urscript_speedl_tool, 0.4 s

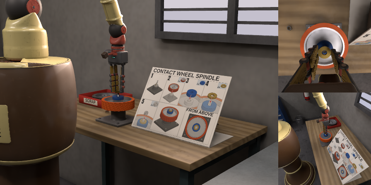R -100 348 1756, 0 100 0, 73 0 -68, 34. Base. Camera 512, 0 21 98, 100 0 0

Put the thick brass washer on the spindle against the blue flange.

speedl(in_tool([-0.002, 0.000, 0.016, 0.00, 0.00, 0.00]), a=5)
rq_move(206)
set_base([0.000, 0.000, 0.000])
